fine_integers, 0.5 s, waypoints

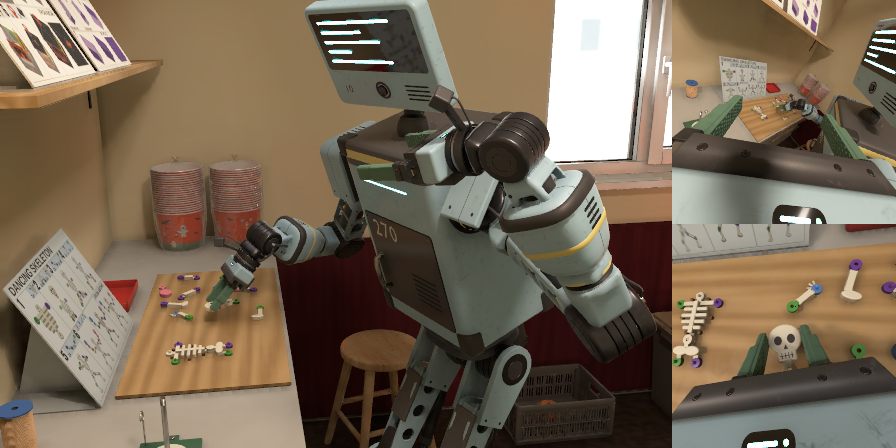R 409 -389 878, 67 -8 -74, -12 -99 0, 44. L 334 336 1354, 30 -94 -16, -90 -33 27, 110. Base. Camera 868 1186 1528, -44 -86 -27, -89 46 -2
40948,-38911,87807,28829,-1741,11122,4428,33390,33592,135410,16577,-8918,11511,11000,0,0,0

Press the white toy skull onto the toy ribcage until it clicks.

56772,-29062,87700,27839,-4381,10934,3432,33438,33617,135394,16573,-8912,11507,11000,4,2,0
